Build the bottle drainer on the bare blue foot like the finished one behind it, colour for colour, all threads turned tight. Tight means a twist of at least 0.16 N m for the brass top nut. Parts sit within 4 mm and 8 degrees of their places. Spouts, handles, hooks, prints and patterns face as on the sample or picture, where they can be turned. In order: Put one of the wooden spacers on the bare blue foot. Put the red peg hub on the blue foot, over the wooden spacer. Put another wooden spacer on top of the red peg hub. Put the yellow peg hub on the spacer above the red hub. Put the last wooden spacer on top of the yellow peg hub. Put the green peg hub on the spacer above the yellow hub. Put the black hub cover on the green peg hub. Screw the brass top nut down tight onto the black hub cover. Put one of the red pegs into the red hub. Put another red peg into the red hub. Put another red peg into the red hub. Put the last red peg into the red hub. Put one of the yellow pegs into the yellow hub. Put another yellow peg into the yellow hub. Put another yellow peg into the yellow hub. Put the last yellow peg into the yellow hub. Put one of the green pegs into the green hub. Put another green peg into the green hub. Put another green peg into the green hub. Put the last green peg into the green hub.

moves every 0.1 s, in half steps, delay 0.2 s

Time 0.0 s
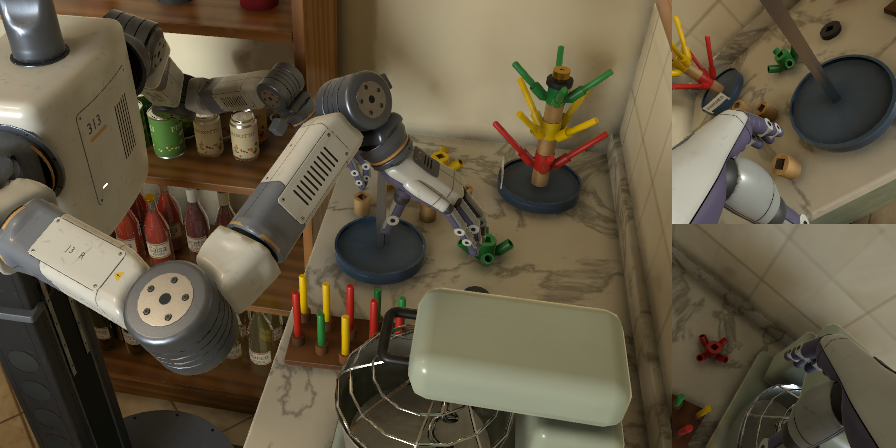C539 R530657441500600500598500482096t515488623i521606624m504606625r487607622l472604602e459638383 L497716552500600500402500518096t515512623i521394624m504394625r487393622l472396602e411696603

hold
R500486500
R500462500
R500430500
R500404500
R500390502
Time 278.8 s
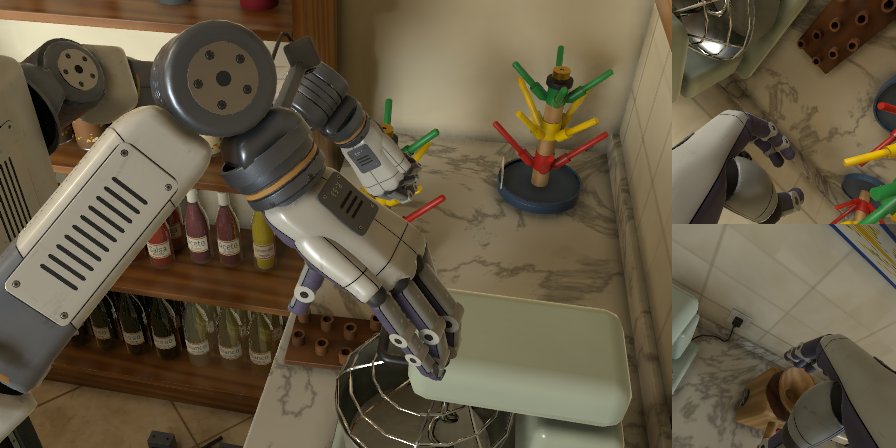C539 R505603348500600500593500464096t515488623i521606624m504606625r487607622l472604602e428597311 L523659481553546571469433567030t514476624i523431625m506431626r490460566l479460559e458650528

hold
hold
hold
hold
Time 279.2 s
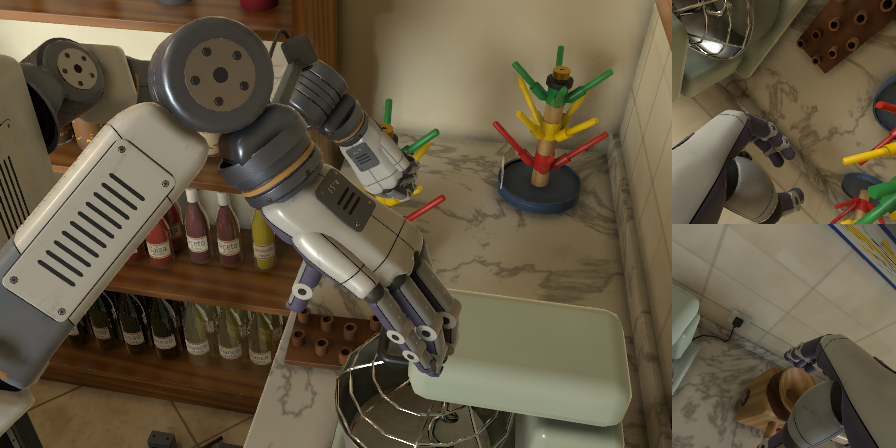C539 R505603349500600500593500464096t515488623i521606624m504606625r487607622l472604602e428597311 L522659481553546571469433567030t514476624i523431625m506431626r490460566l479460559e458650528

hold
hold
hold
hold
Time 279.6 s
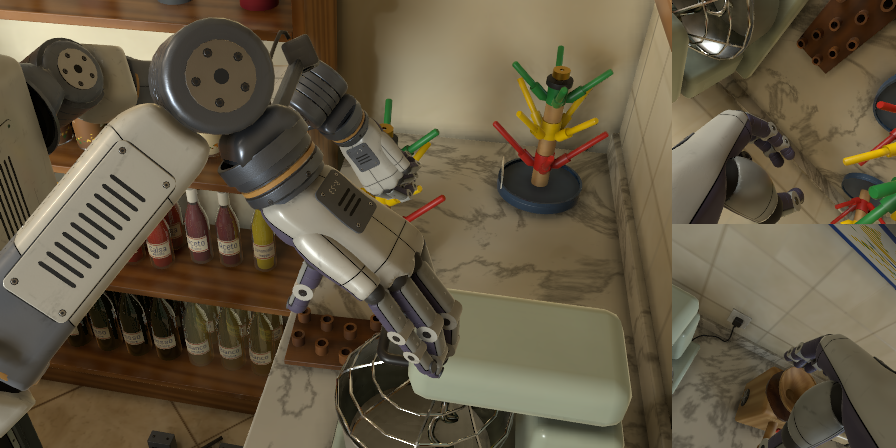C539 R505603349500600500593500464096t515488623i521606624m504606625r487607622l472604602e428597311 L522659481554546571469433567030t514476624i523431625m506431626r490460566l479460559e458650528

hold
hold
L500500500
hold
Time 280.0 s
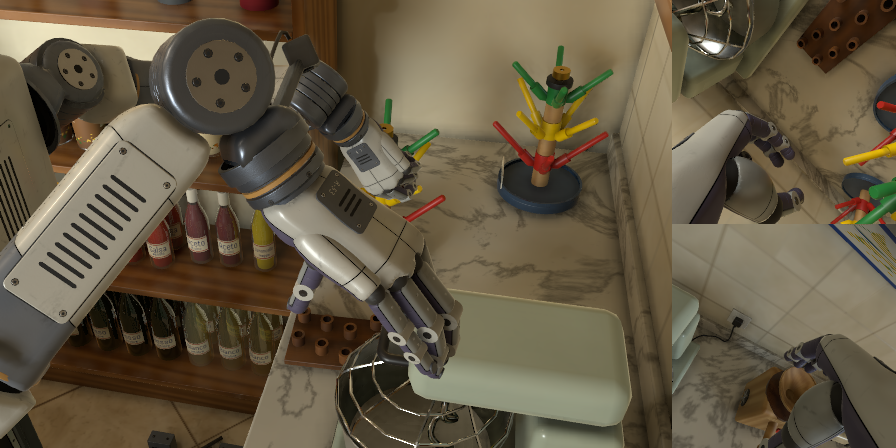C539 R505603349500600500593500464096t515488623i521606624m504606625r487607622l472604602e428597311 L522659481553546571469433567030t514476624i523431625m506431626r490460566l479460559e458650528

hold
hold
hold
hold
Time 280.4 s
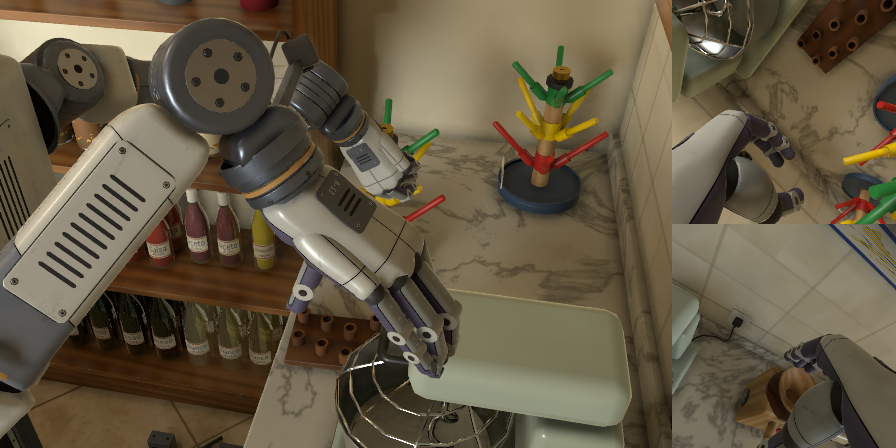C539 R505603349500600500593500464096t515488623i521606624m504606625r487607622l472604602e428597311 L522659481553546571469433567030t514476624i523431625m506431626r490460566l479460559e458650528

done
